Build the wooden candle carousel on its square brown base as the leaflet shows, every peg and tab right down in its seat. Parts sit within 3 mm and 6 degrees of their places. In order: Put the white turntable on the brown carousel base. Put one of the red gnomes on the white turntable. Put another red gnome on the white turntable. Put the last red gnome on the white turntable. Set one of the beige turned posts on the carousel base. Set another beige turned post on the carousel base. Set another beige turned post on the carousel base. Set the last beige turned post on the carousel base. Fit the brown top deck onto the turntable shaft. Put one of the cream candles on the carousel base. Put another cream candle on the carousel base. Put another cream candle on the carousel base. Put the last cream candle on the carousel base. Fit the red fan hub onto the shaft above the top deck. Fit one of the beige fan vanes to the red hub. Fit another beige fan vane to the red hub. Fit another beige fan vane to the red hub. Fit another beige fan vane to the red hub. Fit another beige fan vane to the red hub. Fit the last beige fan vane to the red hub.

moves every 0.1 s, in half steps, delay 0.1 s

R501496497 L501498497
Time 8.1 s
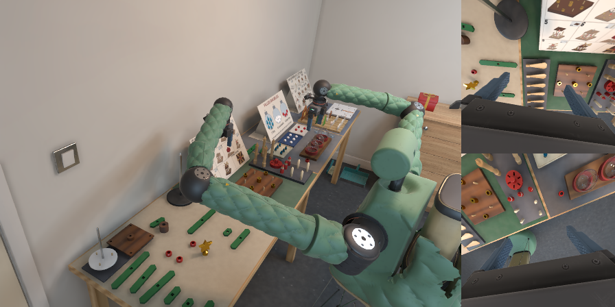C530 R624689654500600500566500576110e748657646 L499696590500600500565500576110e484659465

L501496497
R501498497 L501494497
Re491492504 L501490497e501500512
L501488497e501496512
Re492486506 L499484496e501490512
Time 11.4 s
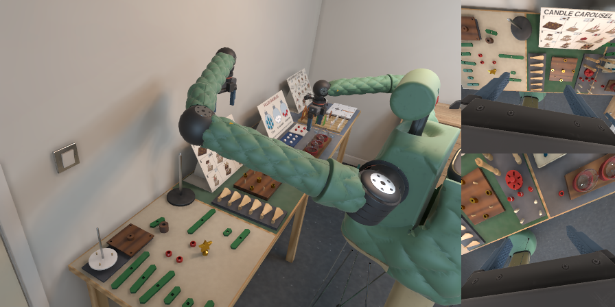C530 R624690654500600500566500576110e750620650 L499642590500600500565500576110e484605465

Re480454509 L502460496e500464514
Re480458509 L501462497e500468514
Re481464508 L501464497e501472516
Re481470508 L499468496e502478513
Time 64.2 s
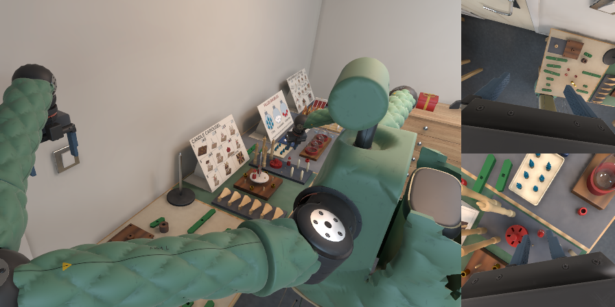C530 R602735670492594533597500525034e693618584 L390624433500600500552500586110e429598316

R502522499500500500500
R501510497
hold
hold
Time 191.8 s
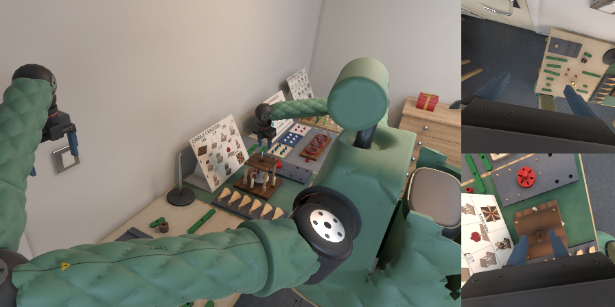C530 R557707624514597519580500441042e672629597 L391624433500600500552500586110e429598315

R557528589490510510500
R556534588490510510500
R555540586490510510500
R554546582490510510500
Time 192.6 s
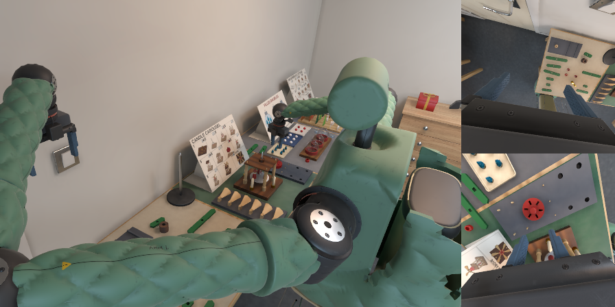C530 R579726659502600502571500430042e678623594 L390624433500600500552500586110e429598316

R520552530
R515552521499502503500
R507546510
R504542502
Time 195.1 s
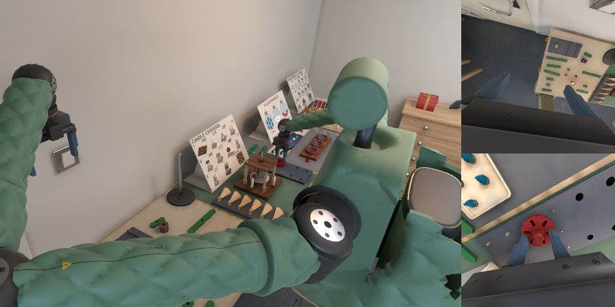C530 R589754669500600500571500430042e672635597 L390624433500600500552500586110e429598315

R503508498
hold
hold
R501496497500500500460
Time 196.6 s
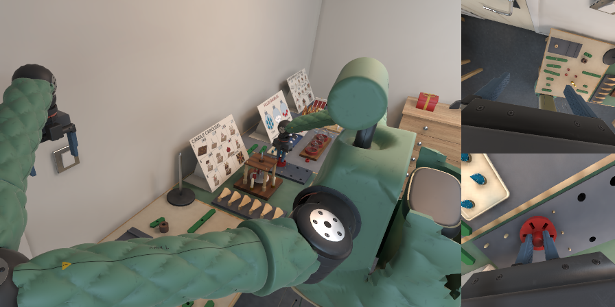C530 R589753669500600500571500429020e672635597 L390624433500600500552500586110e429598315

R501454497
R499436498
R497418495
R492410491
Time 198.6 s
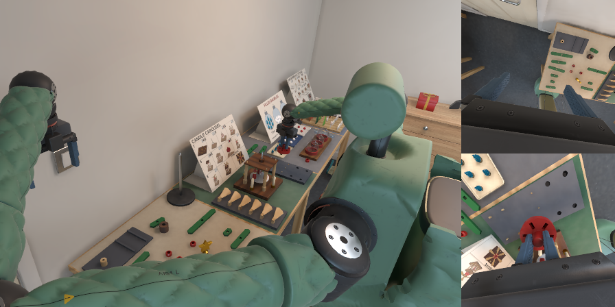C530 R589723650500600500571500430020e685621581 L397624417500600500551500586110e436598301

B455528502
B463523502
B476516501
B489508500
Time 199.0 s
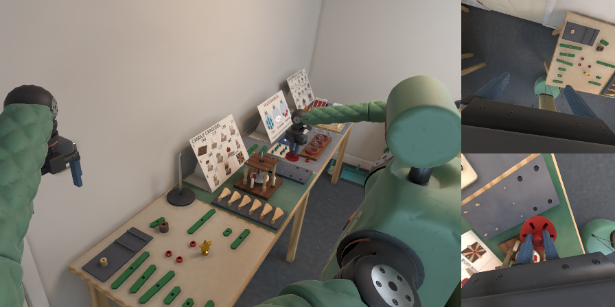C530 R597722632500600500572500430020e692623564 L407624397500600500551500586110e446598283

hold
hold
hold
hold
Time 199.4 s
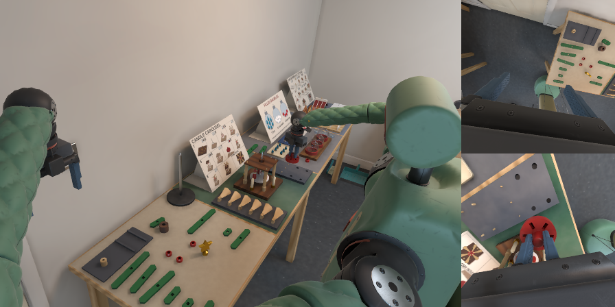C530 R597724632500600499572499430020e693624561 L406625398500600499551501586110e447598280

hold
hold
hold
hold
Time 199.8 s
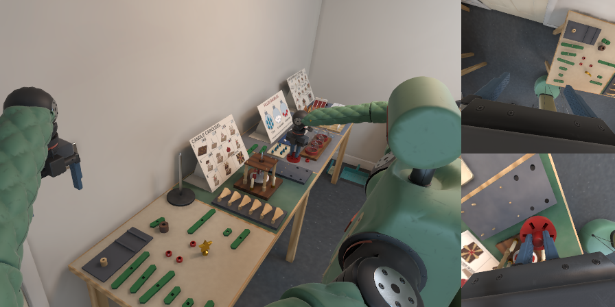C530 R598723630500600500572500430020e694622560 L408624396500600500551500586110e448598279

hold
R501492497
R496474491
R487454485
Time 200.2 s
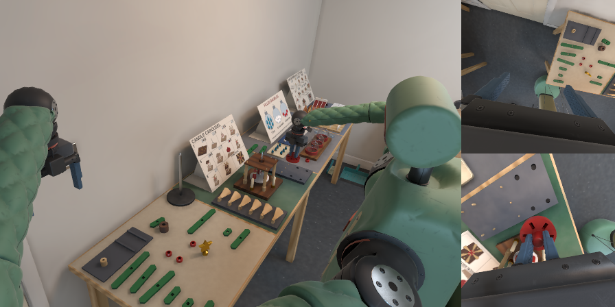C530 R597723631500600500572500430020e694623560 L407624397500600499551500586110e447598279

R471438476
R457432469500502500500
R442430462
R434430458
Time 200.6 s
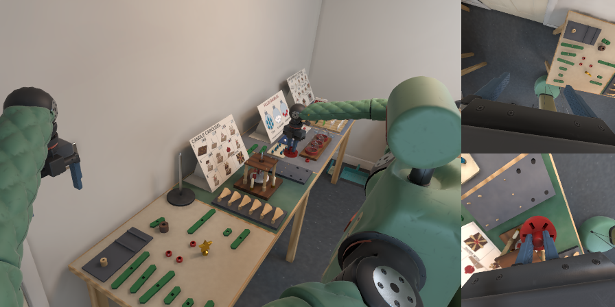C530 R591711626500600500571500430020e694621560 L407624396500600500551500586110e448598279

R432430455500502500500
R435438455
R439446457
R447456462
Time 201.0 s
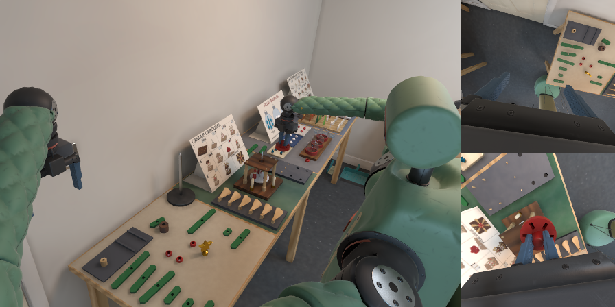C530 R577698618500600500570500429020e691625562 L407624397500600500551500586110e447598279

R452464465500502500500
R460474470
R465484473
R472492481
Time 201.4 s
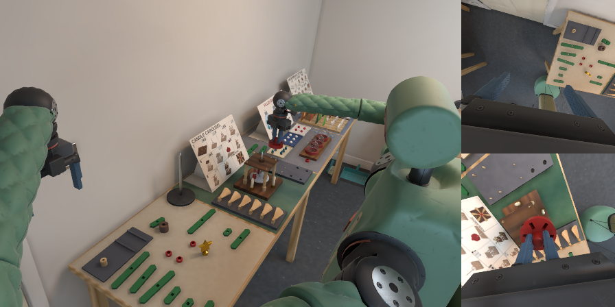C530 R567692611500600500570500428020e686630564 L407624397500600500551500586110e447598279

R480506485
R489518488
R497530492
R499532496
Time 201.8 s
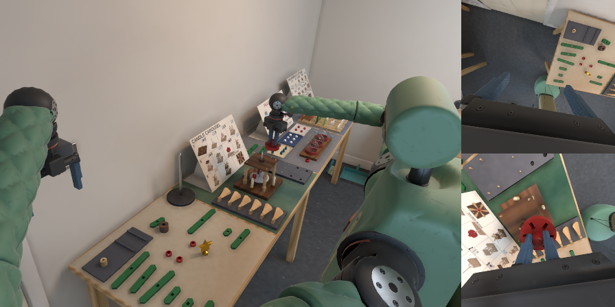C530 R563695609500600500570500428020e683633565 L407624397500600500551500586110e447598279

R501530497
R501520497
R501510497
hold
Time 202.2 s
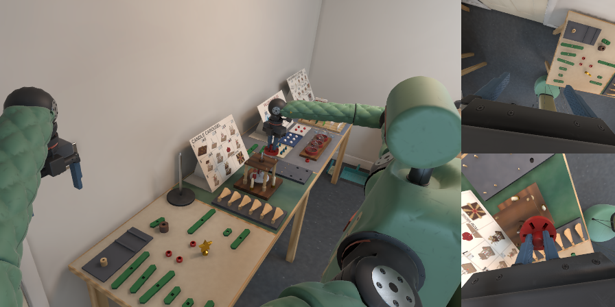C530 R563701609500600500570500428020e682635565 L407624397500600500551500586110e448598279

hold
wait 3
R505496497
hold
hold
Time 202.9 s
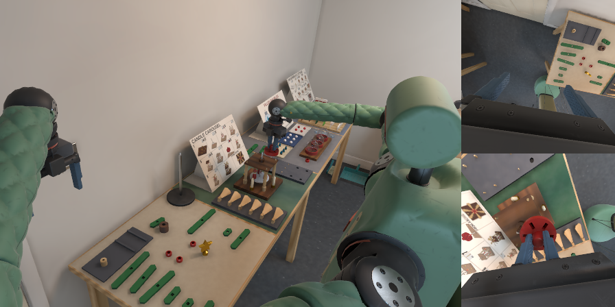C530 R563701609500600500570500428020e682635565 L407624397500600500551500586110e447598279

hold
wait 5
R485496513
R470498530
R457502540
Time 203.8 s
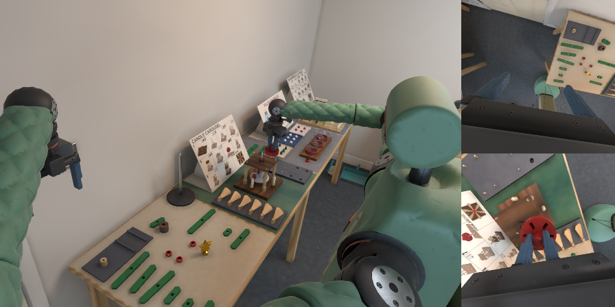C530 R562701610500600500570500428020e681636566 L407624396500600500551500586110e447598279

R458504541
R471510528
R486514512
R498514501
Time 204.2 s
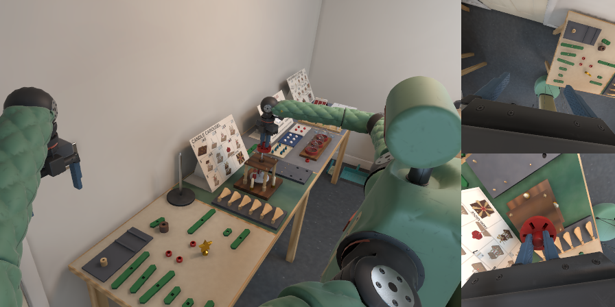C530 R554703618500600499570499428020e671645568 L407624397500600500551500586110e447598279

R503512498
R502514496
R501512497
R499508498
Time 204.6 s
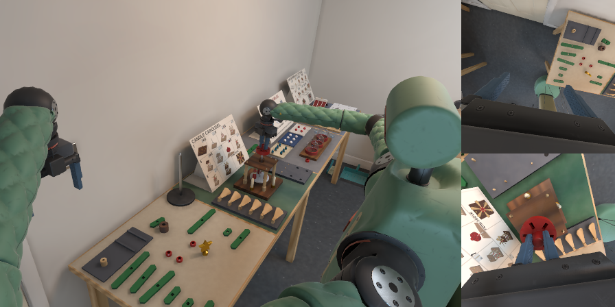C530 R554707619500600500570500428020e671646568 L408624396500600500551500586110e448598279

hold
hold
hold
hold
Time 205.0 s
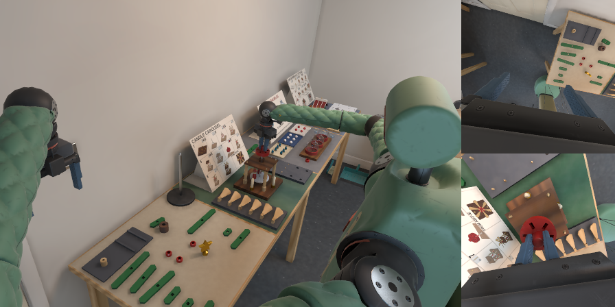C530 R553709619500600500570500428020e670646568 L407624397500600500551500586110e448598279

hold
R501502497
R501508497
R501512497
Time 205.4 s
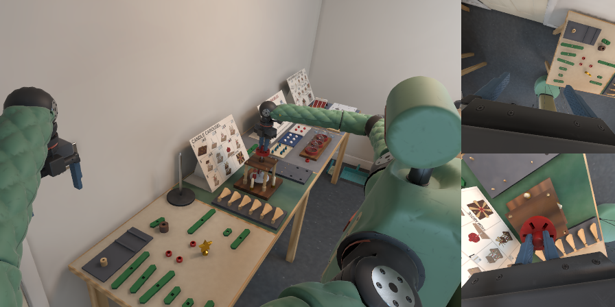C530 R554709619500600500570500428020e670647568 L407624396500600500551500586110e448598279

R501510497
R501508497
R502508496
R502504496
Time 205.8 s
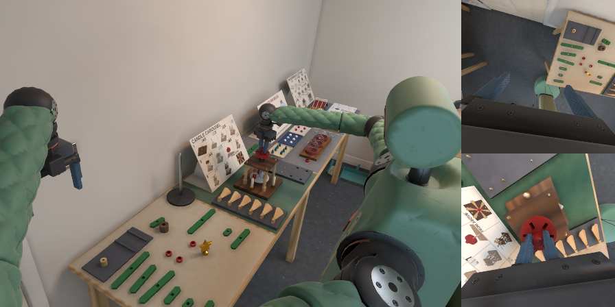C530 R554712619500600500570500428020e670647568 L407624397500600500551500586110e448598279

hold
hold
R502500499
R502500499500500500516
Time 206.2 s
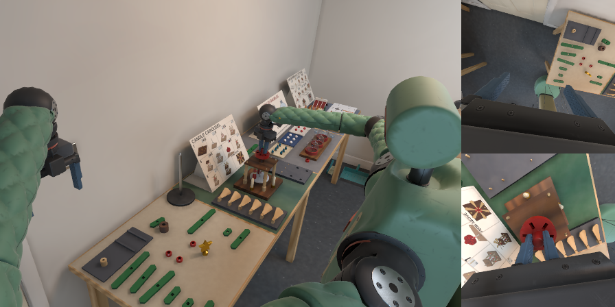C530 R554712618500600500570500428020e670647568 L407624396500600500551500586110e448598279

hold
hold
hold
hold
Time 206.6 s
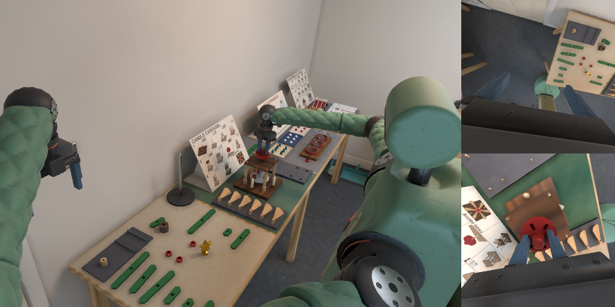C530 R554713619500600500570500428036e670648568 L407624397500600500551500586110e447598279

hold
hold
R501476497e488500504
R501456497
R501440497
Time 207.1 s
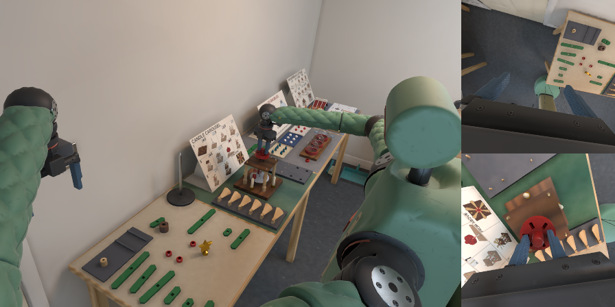C530 R554711619500600500570500428036e670647568 L407624396500600500551500586110e448598279

R499440491500500500490
R491448472498498501500
R480468450498492501500
R471496433498490501500
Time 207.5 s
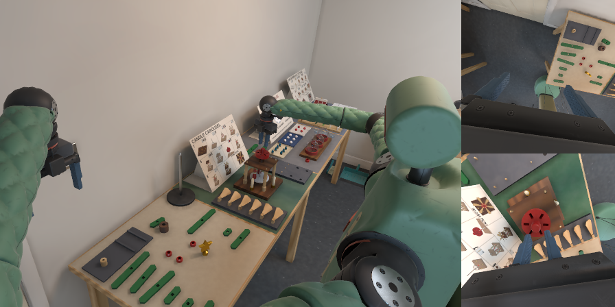C530 R552700615500600499571500429026e671644569 L407624396500600500551500586110e448598279

R463518419499488503500
R459538409499488503500
R458550405498486501500
R458558408498486501500
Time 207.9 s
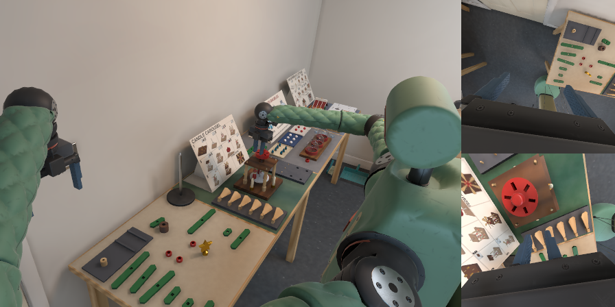C530 R543707596499600499577500437026e668648569 L407624396500600500551500586110e447598279

R460560411498488501500
R460564411498488501500
R462566414497488502500
R463568419497490502500
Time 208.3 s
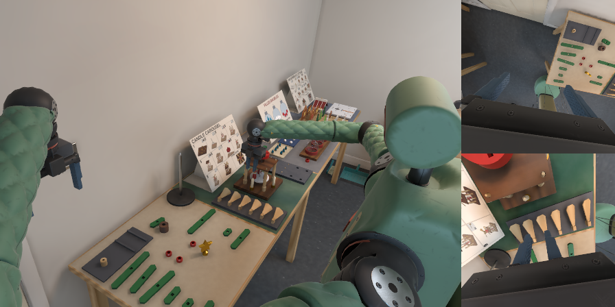C530 R536719581498600498582500443026e664654569 L407624396500600500551500586110e447598279

R467566423498490501500
R469564431498490501500
R475558442498492501500
R481552455500494500500
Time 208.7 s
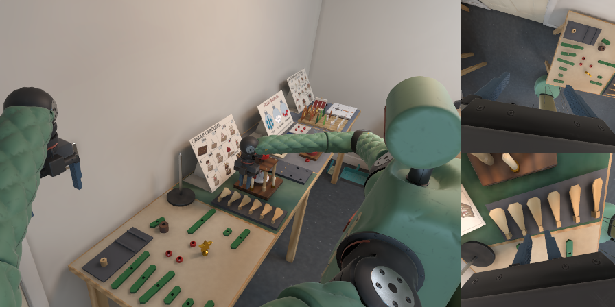C530 R529734566498600496586500449026e657664568 L407624396500600500551500586110e448598279

R486548466501496502500
R494546480
R498544490
R501534497
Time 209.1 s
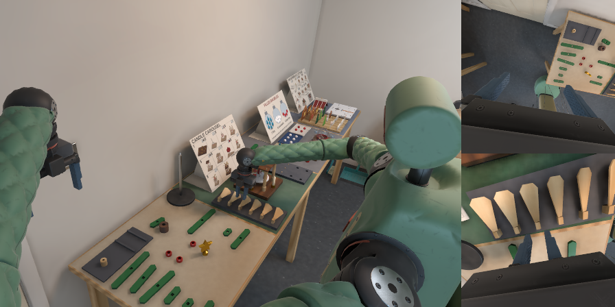C530 R526744560497600496587500451026e653670566 L407624396500600500551500586110e448598279

R502524499500500500500
hold
R502502499
hold
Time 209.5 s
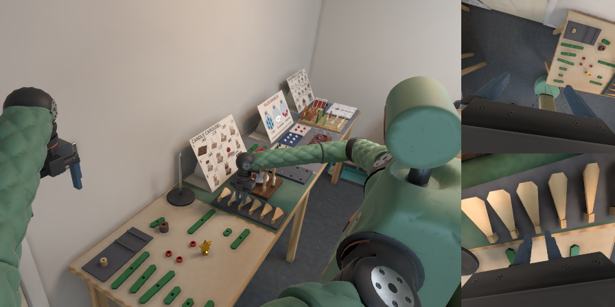C530 R526749560497600496587500451026e653673566 L407624396500600500551500586110e448598279

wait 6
Re487502502
R501496497e483490507
Re481478511
Re480472514
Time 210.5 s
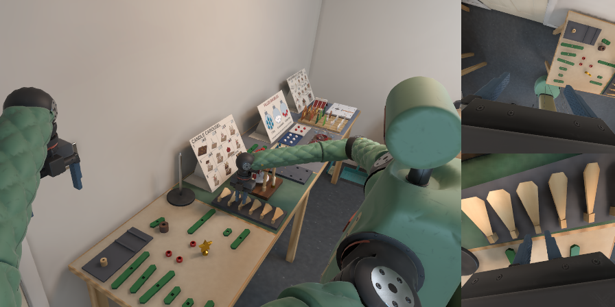C530 R526749560497600496587500451026e652671566 L407624396500600500551500586110e448598279

Re482472513
Re479474512
Re479472512
Re479472512
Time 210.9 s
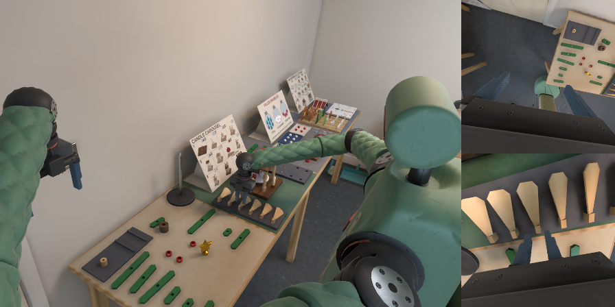C530 R526749560497600496587500451026e651664569 L407624396500600500551500586110e448597279

Re480478509
Re480478509
Re477478509
Re477476509
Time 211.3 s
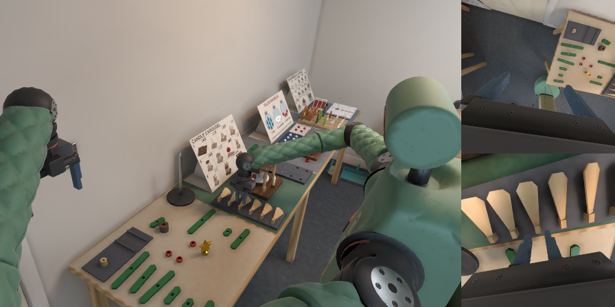C530 R526749560497600496587500451026e649657571 L407624396500600500551500586110e448598279

Re477474509
Re474478508
Re474476508
Re474474508
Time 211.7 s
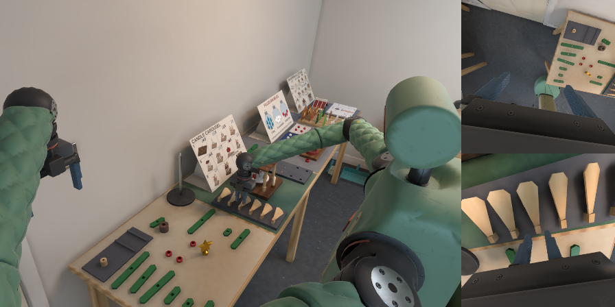C530 R526749560497600496587500451026e647651573 L407624396500600500551500586110e448598279

Re476476507
Re473478507
Re473476507
Re473474507
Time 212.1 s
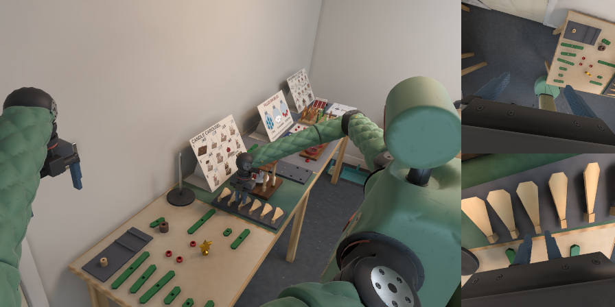C530 R526749560497600496587500451026e644645574 L407624396500600500551500586110e448598279

Re470474506
Re470474506
Re467472506
Re469476504
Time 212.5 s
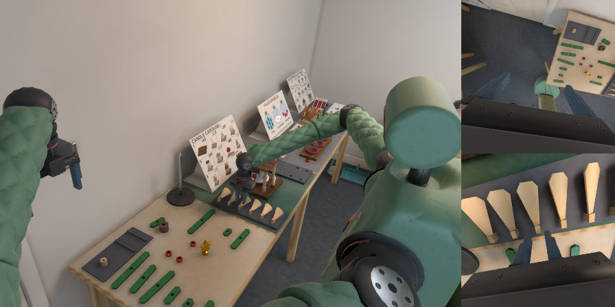C530 R526749560497600496587500451026e641639575 L407624396500600500551500586110e448598279

hold
hold
hold
hold
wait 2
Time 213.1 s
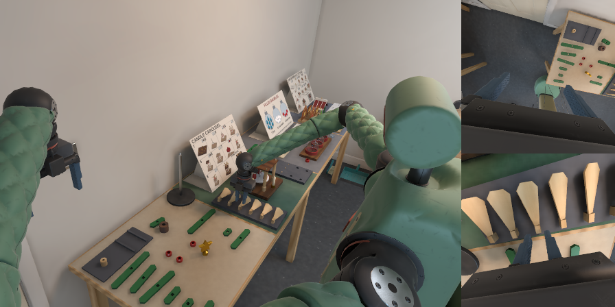C530 R526749560497600496587500451026e639635576 L407624396500600500551500586110e448598279

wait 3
R502514499500498500500
R502532499
R503538498
R502534499
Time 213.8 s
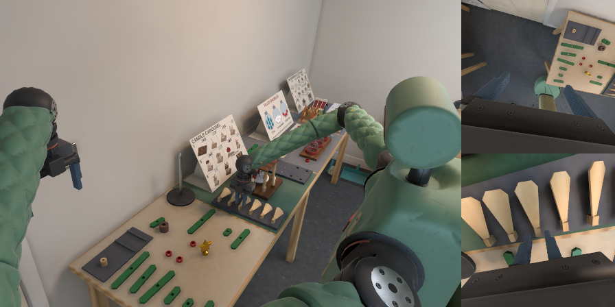C530 R526754560498600495588500452026e638636576 L407624396500600500551500586110e448598279

R502528499
R502522499
R501510497
hold
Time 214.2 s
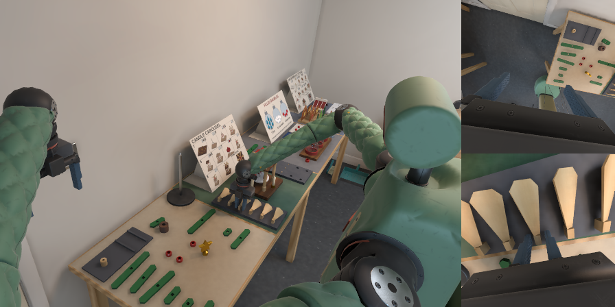C530 R526760560498600496588500452026e636639576 L407624396500600500551500586110e448598279

hold
R502496499500500500474
hold
hold
hold
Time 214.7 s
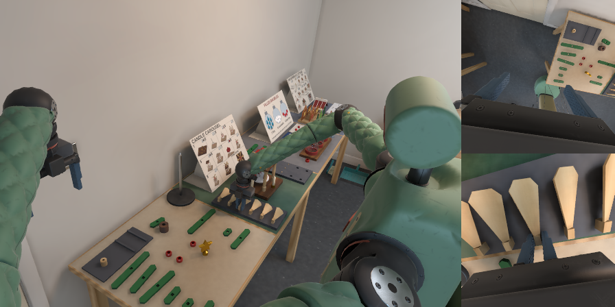C530 R526760560498600495588500452012e636639576 L407624396500600500551500586110e448598279

hold
R502494499504500499500
R502492499506500498500
R501488497
R501484497
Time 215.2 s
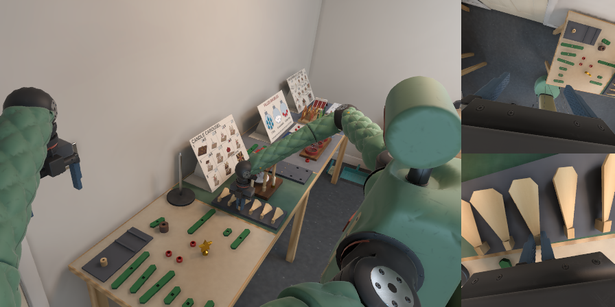C530 R526759560498600498588501452011e636639576 L407624396500600500551500586110e448598279

R502480499e484492501
R502480499
R502482499
R502484499
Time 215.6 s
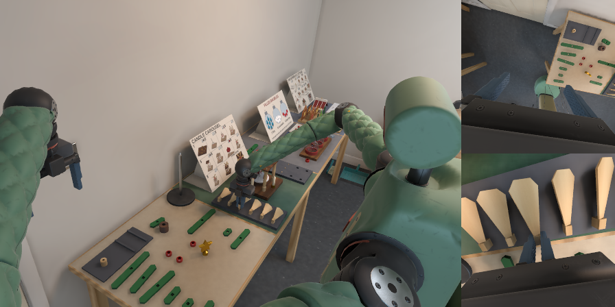C530 R526756560498600498588501452011e636637576 L407624396500600500551500586110e448598279

hold
hold
hold
hold
hold
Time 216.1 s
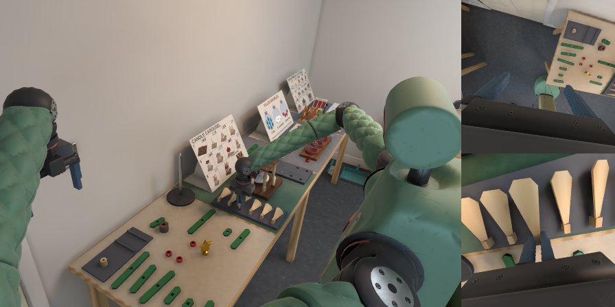C530 R526755560498600498588500452011e636637576 L407624396500600500551500586110e448598279

R502498499
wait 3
R502476499
R502450499
R502422503
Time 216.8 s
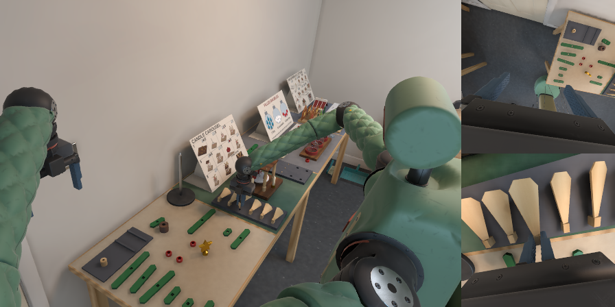C530 R526752560498600498588501452011e637636576 L407624396500600500551500586110e448598279

R505406507
R511394519
R517394527e530466498
R521392544
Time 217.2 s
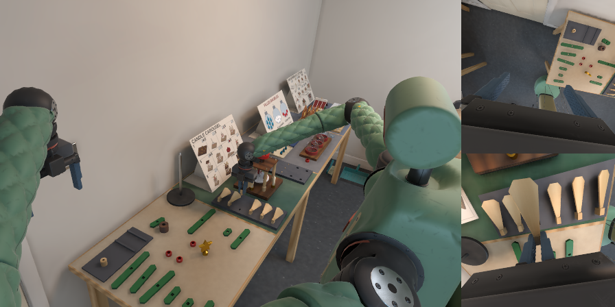C530 R527733563498600498588501452011e644631576 L407624396500600500551500586110e448598279

R525398553501502497500
R530406562
R532412568
R536420577502500499500
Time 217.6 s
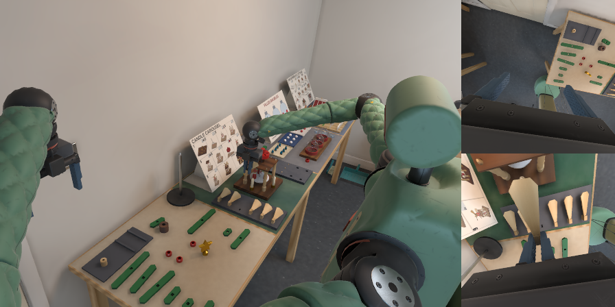C530 R533713575499600498587500451011e655625574 L407624396500600500551500586110e448597279

R539426580
R542432585502502499500
R543438590e515488494
R542448592502502499500e508488497
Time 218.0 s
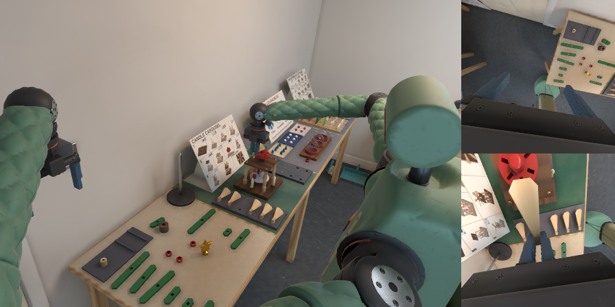C530 R541699592499600498587500450011e664623572 L407624396500600500551500586110e448597279

R541456591e506492498
R541468588e500498500
R540476582502502499500e496496501
R533490569
